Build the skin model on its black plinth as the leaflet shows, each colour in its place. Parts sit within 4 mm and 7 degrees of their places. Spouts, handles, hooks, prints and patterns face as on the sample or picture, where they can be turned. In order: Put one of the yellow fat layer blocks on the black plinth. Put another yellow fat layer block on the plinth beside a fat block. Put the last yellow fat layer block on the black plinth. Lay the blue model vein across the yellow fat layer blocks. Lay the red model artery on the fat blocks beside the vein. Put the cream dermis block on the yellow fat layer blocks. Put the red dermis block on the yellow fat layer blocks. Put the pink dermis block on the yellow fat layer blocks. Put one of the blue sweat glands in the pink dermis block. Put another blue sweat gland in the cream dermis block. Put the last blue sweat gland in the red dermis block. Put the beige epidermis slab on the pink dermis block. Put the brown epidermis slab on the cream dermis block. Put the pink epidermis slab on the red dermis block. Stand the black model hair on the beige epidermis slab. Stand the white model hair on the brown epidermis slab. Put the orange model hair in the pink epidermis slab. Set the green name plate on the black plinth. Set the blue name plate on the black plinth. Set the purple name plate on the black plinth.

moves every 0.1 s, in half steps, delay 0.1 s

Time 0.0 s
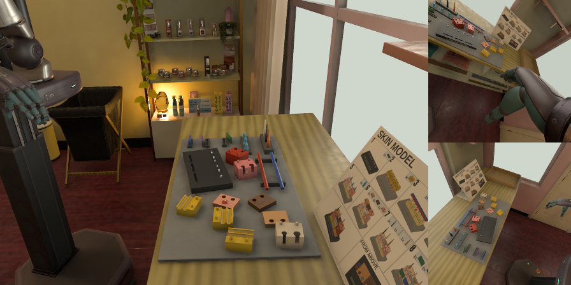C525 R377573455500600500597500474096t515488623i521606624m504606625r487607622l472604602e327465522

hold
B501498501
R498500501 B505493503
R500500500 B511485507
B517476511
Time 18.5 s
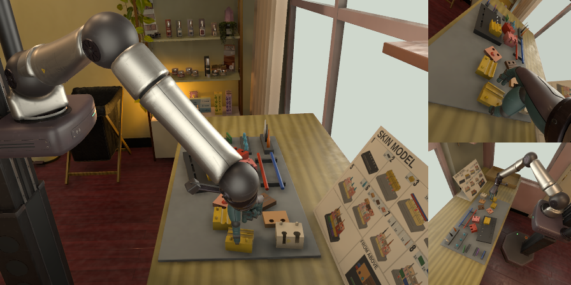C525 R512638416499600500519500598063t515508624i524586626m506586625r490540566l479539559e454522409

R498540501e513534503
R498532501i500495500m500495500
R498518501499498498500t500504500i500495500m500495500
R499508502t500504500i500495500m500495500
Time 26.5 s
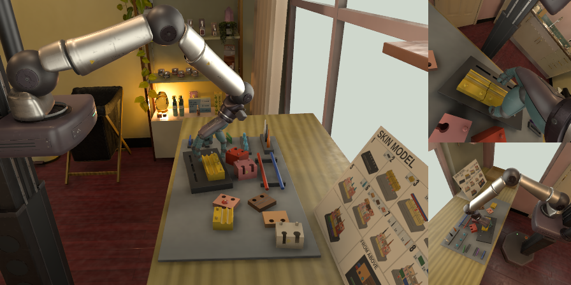C525 R493632506500600499402499482064t515507624i524586625m507586625r490540562l478540557e468522475

R512484381500512500500r500500502
R515492368500514500500r500500502
R515498362502514499500r500500502e499486426
R515498360502514499500r500500502e499492416
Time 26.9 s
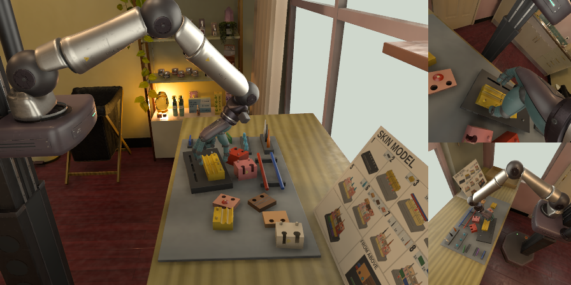C525 R495629489500600499401499488063t515508624i524586625m507586625r490540564l479539559e468516465

R515498360500514500500e498502405
R514498358500514500500e497510393
R515500360500516500500e493516392
R515500362500516500500e489516404
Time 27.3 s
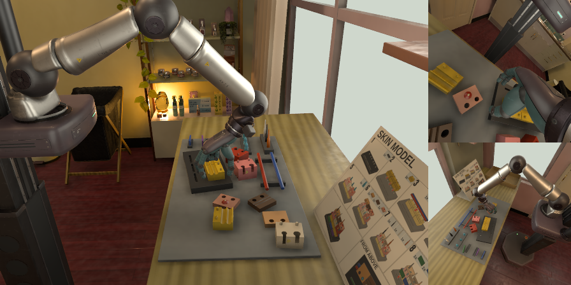C525 R498629465500600500400500497063t515508624i524586625m507586625r490540566l479539559e467516446

R515500366500514500500e486522408
R513506383500512500500e487528419
R510516402499510498500e491532434
R505526433
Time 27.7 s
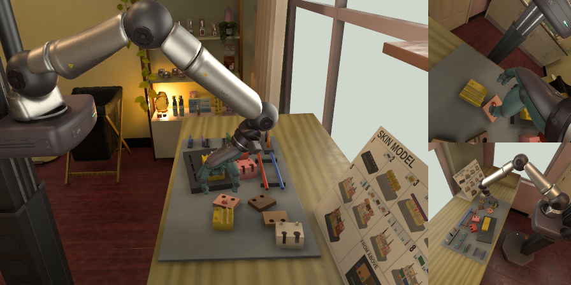C525 R501629444499600500400499504063t515508624i524586625m507586625r490540566l479539559e465520433

R501534458
R501532479500502500500
R500524492
R499514498
